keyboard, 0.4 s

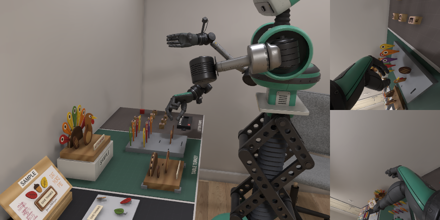R 80 131 1628, -37 1 -93, -93 5 37, 96, tips 15 -12 123, 21 106 124, 4 106 125, -13 107 122, -28 104 102. L 69 470 1369, -20 65 -74, 97 5 -22, 14, tips 15 -33 125, 24 -62 125, 6 -61 125, -9 -40 66, -21 -39 60. Base. Camera 589, 2 30 95, 100 -5 0

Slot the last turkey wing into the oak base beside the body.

L> f13 w10
